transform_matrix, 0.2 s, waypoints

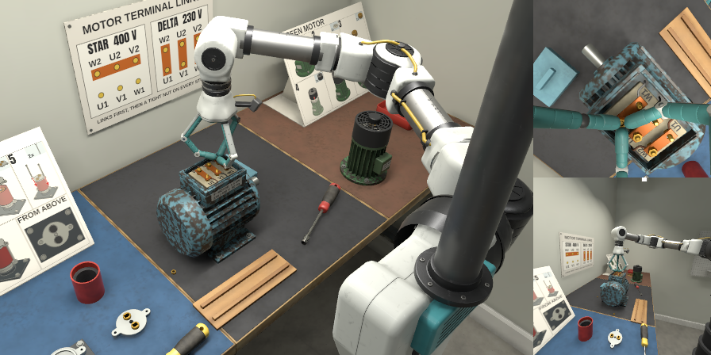R 602 -127 189, 0 0 -100, -32 95 0, 5, tips 0 -9 166, 8 5 167, -7 4 167. Base. Camera -134 443 947, 54 -54 -65, -67 -74 5
matrix: -0.947 -0.321 0.000 0.602 -0.321 0.947 -0.001 -0.127 0.001 -0.001 -1.000 0.189; gripper: 0.005; thumb: 0.000 -0.009 0.166; index: 0.008 0.005 0.167; middle: -0.007 0.004 0.167
base: 0.000 0.000 0.000

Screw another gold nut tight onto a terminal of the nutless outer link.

matrix: -0.570 -0.821 -0.001 0.601 -0.821 0.570 0.000 -0.129 0.000 0.000 -1.000 0.187; gripper: 0.010; thumb: 0.000 -0.012 0.166; index: 0.010 0.005 0.167; middle: -0.010 0.005 0.167
